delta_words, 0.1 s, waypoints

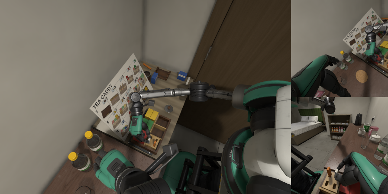R 41 737 255, 54 79 -29, -44 -2 -90, 3, tips 15 33 124, 16 58 126, 6 43 68, -10 42 60, -22 40 55. L -54 492 80, 0 100 0, 76 0 -65, 96, tips 15 12 123, 21 -106 124, 4 -106 125, -13 -107 122, -28 -104 102. Base. Camera 848, 3 82 57, 100 -4 0

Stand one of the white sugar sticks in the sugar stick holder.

R right 1 open 3t500498500i500503500m500500500r500500500l501500499 L right 0 B500500500
